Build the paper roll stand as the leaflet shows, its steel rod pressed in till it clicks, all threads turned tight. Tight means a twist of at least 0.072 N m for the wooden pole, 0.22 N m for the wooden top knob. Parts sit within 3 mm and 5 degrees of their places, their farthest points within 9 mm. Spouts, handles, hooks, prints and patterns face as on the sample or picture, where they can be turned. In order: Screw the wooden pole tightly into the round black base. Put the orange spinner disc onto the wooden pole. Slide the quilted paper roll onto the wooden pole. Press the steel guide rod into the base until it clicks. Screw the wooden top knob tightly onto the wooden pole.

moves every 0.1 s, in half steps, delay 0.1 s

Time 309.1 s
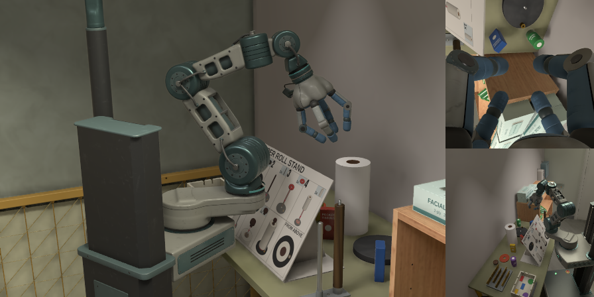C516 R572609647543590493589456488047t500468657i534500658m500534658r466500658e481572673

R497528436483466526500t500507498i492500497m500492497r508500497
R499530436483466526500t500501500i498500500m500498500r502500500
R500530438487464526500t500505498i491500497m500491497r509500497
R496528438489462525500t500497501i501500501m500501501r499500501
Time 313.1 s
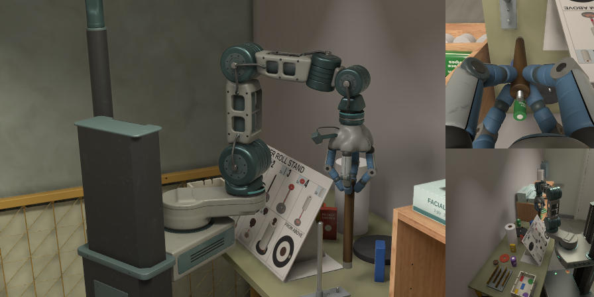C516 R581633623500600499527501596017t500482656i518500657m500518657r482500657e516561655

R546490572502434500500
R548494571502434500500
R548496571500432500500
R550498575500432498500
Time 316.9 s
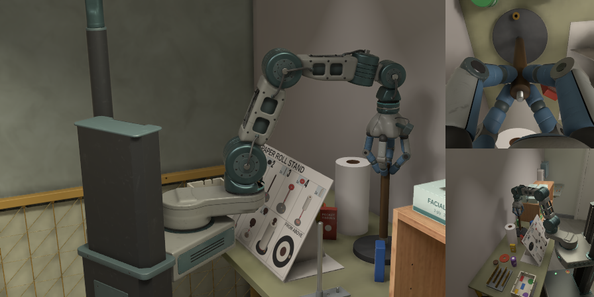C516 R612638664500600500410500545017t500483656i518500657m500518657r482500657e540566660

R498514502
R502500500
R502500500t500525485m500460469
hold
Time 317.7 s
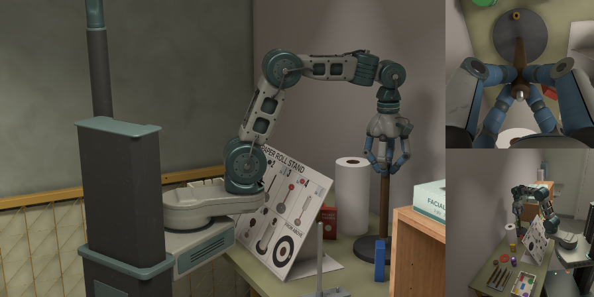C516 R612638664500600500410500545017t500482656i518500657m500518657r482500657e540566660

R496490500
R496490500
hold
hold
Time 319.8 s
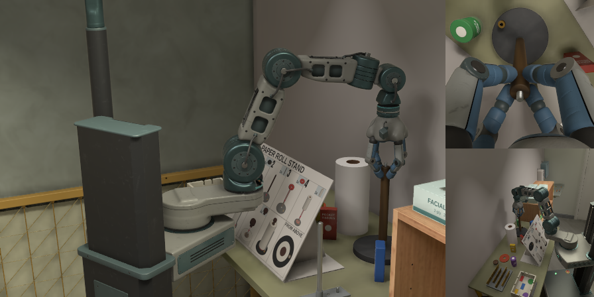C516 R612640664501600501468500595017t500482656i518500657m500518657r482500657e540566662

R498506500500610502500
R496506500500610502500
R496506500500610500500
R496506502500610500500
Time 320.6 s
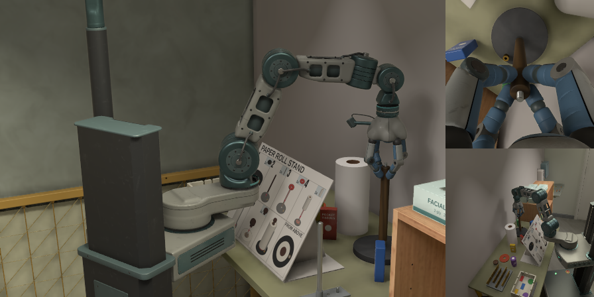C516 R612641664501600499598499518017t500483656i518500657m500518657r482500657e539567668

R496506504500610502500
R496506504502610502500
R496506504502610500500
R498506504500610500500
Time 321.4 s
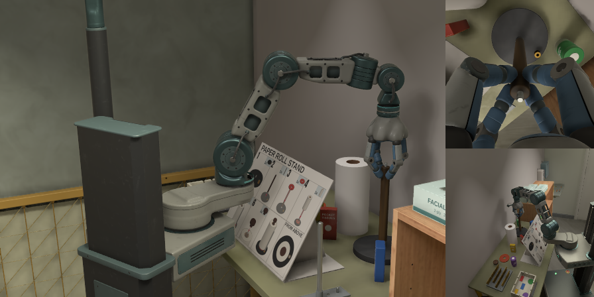C516 R612641664500600499513499401017t500482656i518500657m500518657r482500656e540569672

R500506504502610500500
R500506504500610500500
R500506504500610500500
R500508502500610500500t500521488i464500474m501464474r535500475
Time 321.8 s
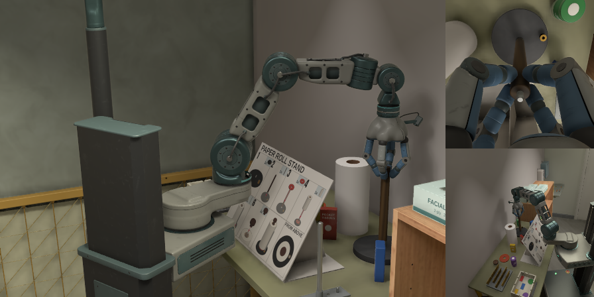C516 R612641664500600500437500422017t500482656i518500657m500518657r482500656e540570673

R500508502500610500500t500509495i484500491m500483491r516500491
R500506502502608500500t500499500i501500500m500501500r499500500
R500506502502574500500t500497500i503500500m500503500r497500500
R500506502500530502500t500496500i504500500m500504500r496500500
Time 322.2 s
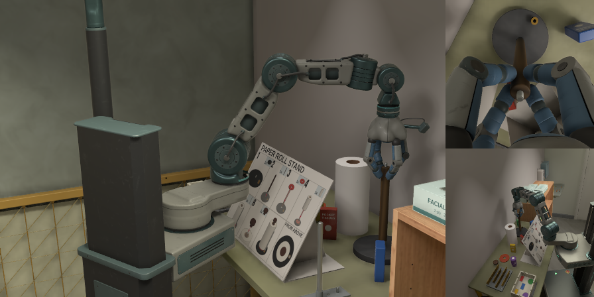C516 R612641664500600500402500478021t500481656i520500657m500520657r481500657e540571673

Rt500493500i507500500m500507500r492500500
R500500500500500500500t500493501i507500500m500507500
Rt500496501i505500500m500504500
R500500500500498500500i502500500
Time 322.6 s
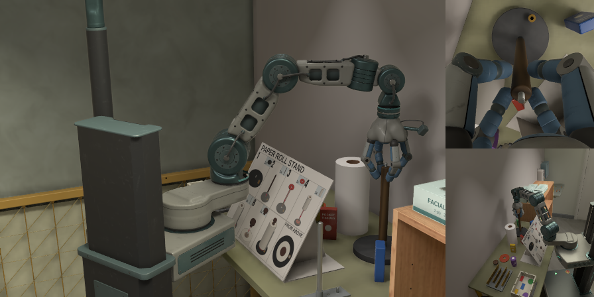C516 R612641664500600500401500485036t500473657i528500657m500527657r473500657e541571674

R500500500500464500500
R500498500500420500500i499500500
R500496498500396500500
R500498498500392500500
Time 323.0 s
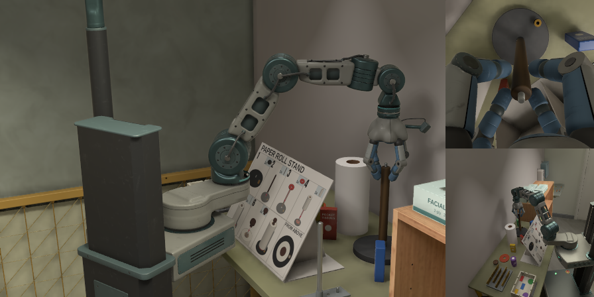C516 R612641664499600500420500440036t500473657i528500657m500527657r472500657e541571673

R500498498500390500500
R500498498500390500500
R500498498500390500500
R500498500500390500500
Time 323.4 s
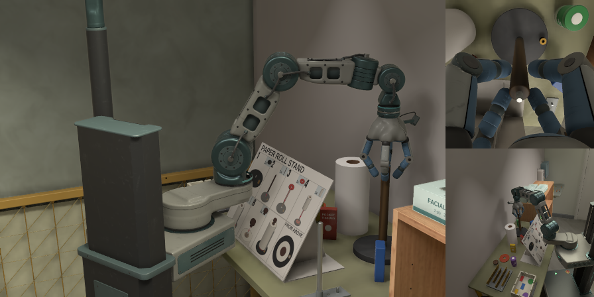C516 R612641664500600500488500401036t500473657i527500657m500527657r472500657e541570672

R500500500500390500500
R500500500500390500500
R500500500500392500500
R500500500500392500500
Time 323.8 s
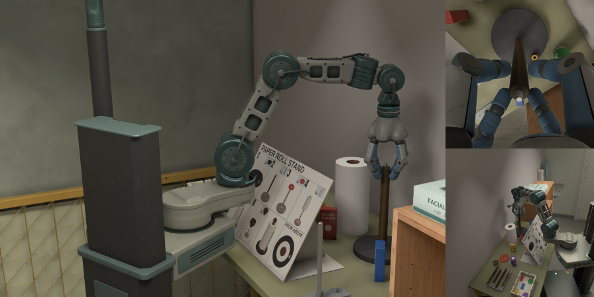C516 R612641664500600500556500417036t500473657i527500657m500527657r472500657e540569670

R500500500500390500500
R500500500500390500500
R500500500500390500500
R500500500498390500500
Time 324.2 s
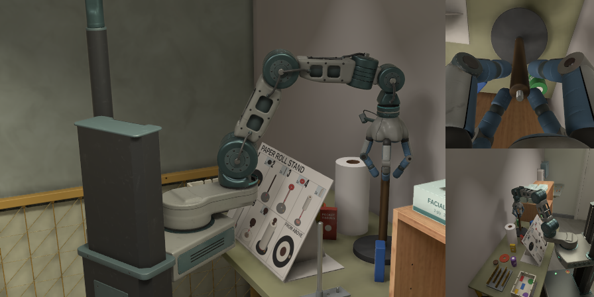C516 R612641664500600500600500494036t500473657i527500657m500527657r472500657e540567668

R500500498498392500500
R500500500500392500500
R500500500500390500500
R500500500500390500500
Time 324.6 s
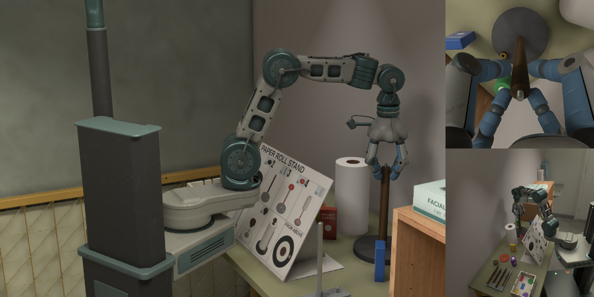C516 R612641664501600500573499568036t500473657i527500657m500527657r472500657e540566665

R498500500500390500500
R498500500498390500500t500503500i497500500m500497500r502500500
R500500500498390500500t500505500i496500500m500496500r504500500
R500498502500394500500i496500500
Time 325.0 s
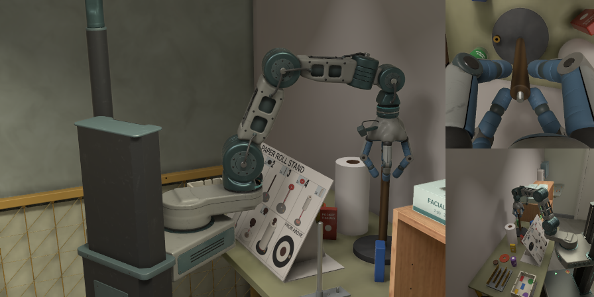C516 R612641664501600500510500600033t500474657i526500657m500526657r473500657e540566663

R500498500500428500500t500505500i496500500m500496500r504500500
R500500498500470500500t500505500i496500500m500496500r504500500
Rt500505500i496500500m500496500
Rt500503500i496500500m500496500r504500500
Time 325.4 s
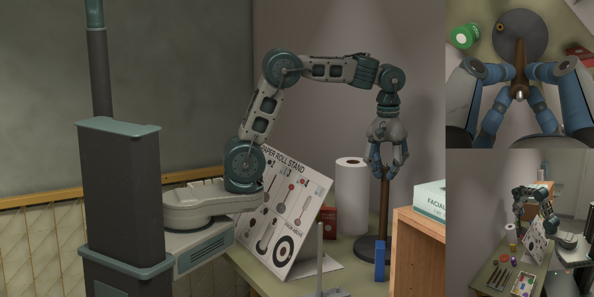C516 R612641664500600500467500595022t500481658i521500657m500521657r478500657e540566661

R500500500500504500500t500499499i496500500m500501500
R500502500500538500500t500499500i501500500r501500501
R500506498500582500500t500511495i487500493m500486493r512500494
R500506500500608500500t500522489i471500482m500469482r528500482
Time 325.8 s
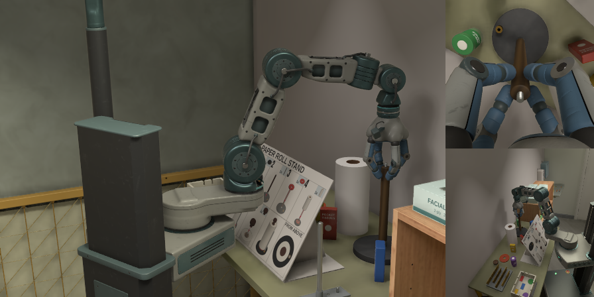C516 R612641664500600500486500599023t500480657i520500658m500522657r479500658e540566661

R500506500500612500500t500529481i459500469m500458469r540500469
R500506500500612500500m500458469
R500506502500614500500t500527482r538500471
R500506502500614500500
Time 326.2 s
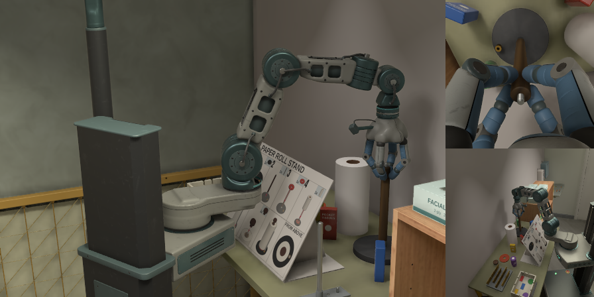C516 R612641664501600500572500570017t500484656i518500656m500520657r482500656e540566665

R500506502500612500500
R500506500500612500500
R500508500500614500500
R502508502500614500500
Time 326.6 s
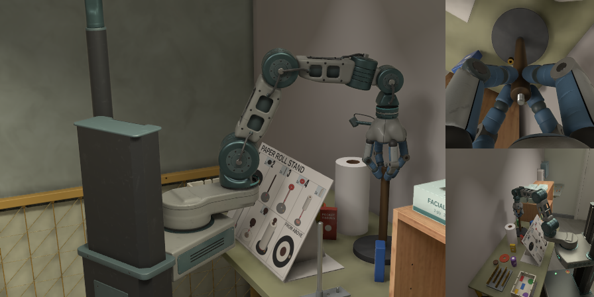C516 R611642664501600499600499493017t500484656i518500656m500520657r482500656e540567668

R502506502502612502500
R502508500502612502500
R502508500500614500500
R502508500500614500500
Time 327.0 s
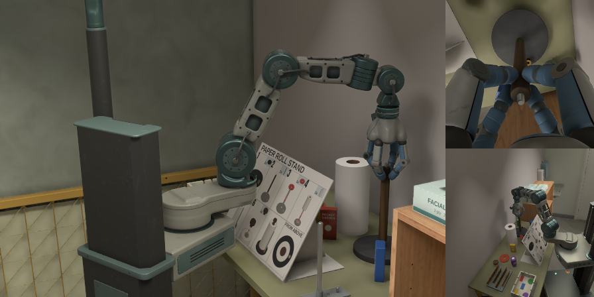C516 R612642664500600500562500421017t500484656i518500656m500520657r482500656e540568670

R502506500500612500500
R502506500500612502500
R502508500500614500500
R502508498500614500500
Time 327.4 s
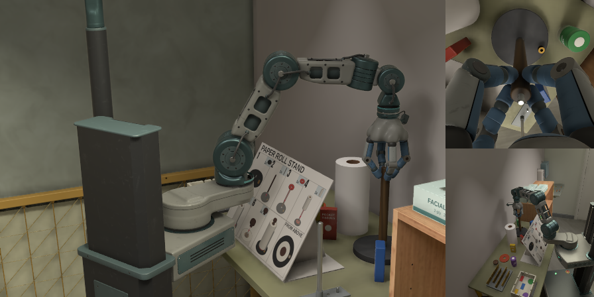C516 R612642664500600499483499401017t500484656i518500656m500520657r482500656e541570672

R502506498502612500500
R502506498502612500500
R500508498500614500500
R500508498500614500500
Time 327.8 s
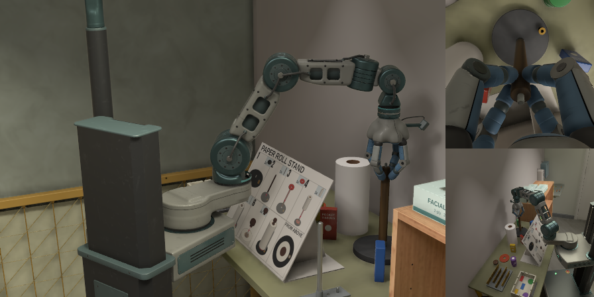C516 R612642664500600500415500447017t500484656i518500656m500520657r482500656e541571673

R500508498500610500500
R500506498500574500500
R500506500500530500500
hold
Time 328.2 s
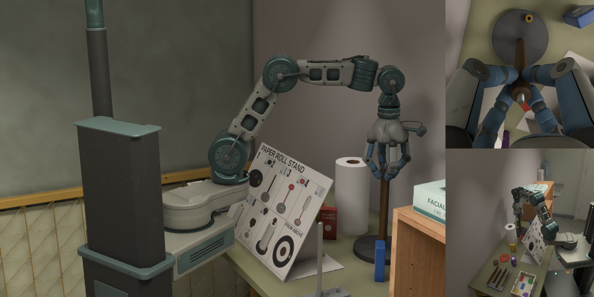C516 R612642664500600500400500499017t500484656i518500656m500520657r482500656e541571673

R500506500500500500500
Ri461501471r538501472
hold
Rt500523486i466501476m500463474r533501477
Rt500510495i484500492m500483491r515500492
R500504500t500499500i501500500m500501500r499500500
Rt500497500i503500500m500503500r497500500
R500504500t500496500i504500500m500504500r496500500
Rt500492500i507500500m500507500r493500500
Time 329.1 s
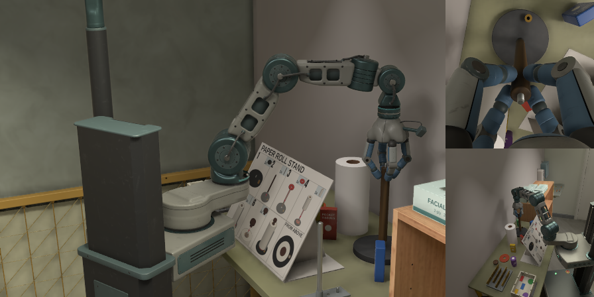C516 R612642664500600500400500499023t500481656i520500657m500523657r479500657e541571673

Rt500492500r493500500
R500500500500496500500t500494501m500503501r496500501
R500498500500462500500t500498501i502500501
R498498500500418500500
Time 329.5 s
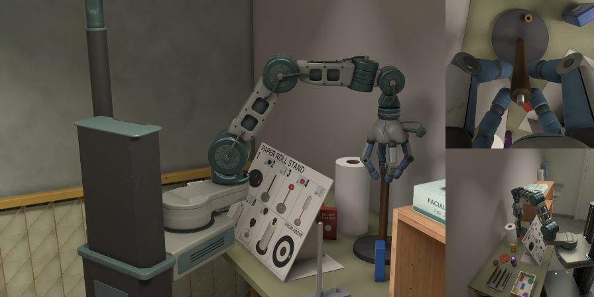C516 R612642664500600500400500498036t500473657i526500657m500528657r473500657e541571673

R498498500500394500500
R500496500500388500500
R500496500500388500500
R498498500500386500500
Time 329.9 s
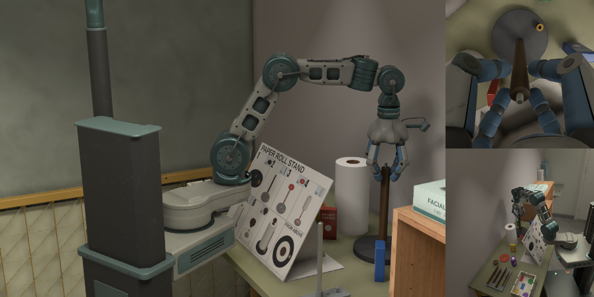C516 R612641664500600500432500427036t500473657i527500658m500528658r473500657e541570672

R498496500500386500500
R500496500500388500500
R500498500500388500500
R500500498500388500500
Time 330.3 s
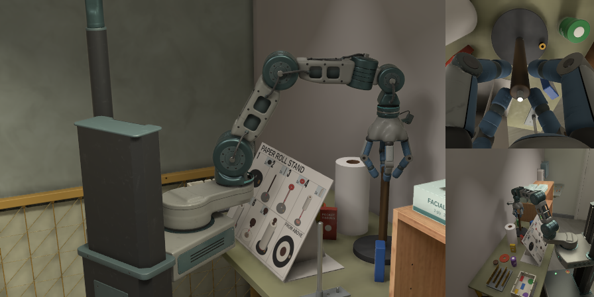C516 R612641664500600500509500400036t500473657i527500658m500528658r473500657e540569670

R498500500498388500500
R500500500498386500500
R500500500500386502500
R500500500500388502500
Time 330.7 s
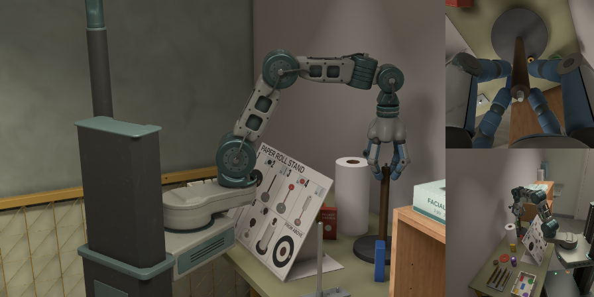C516 R612641664500600499580499441036t500473657i527500658m500528658r473500657e540568669

R500500500500388500500
R500500500500388500500
R500500500500388500500
R500500500500386500500
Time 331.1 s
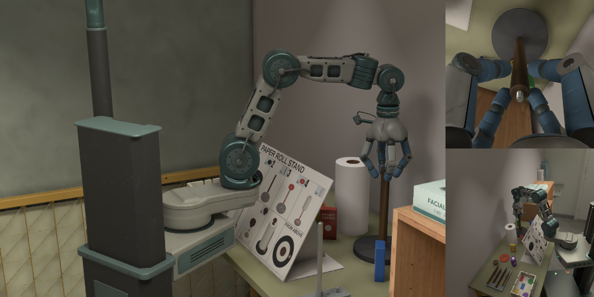C516 R612641664500600500598500519036t500473657i527500658m500528658r473500657e540567666

R500500500500386500500e499498494
R500500500500388500500
R500500502500388500500
R500500500498388500500
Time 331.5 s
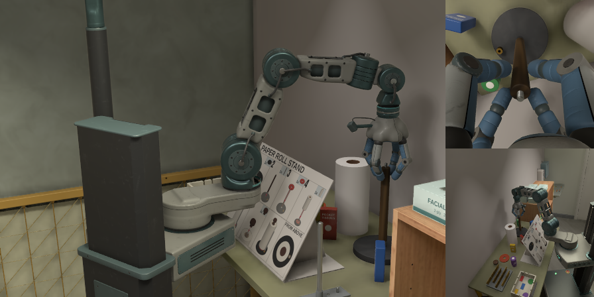C516 R612641664500600500551499586036t500473657i527500658m500528658r473500657e540566664

R500500498498388500500
R500500500500388500500
R500500500500388500500
R500500500500388500500t500503500i496500500m500496500r504500500
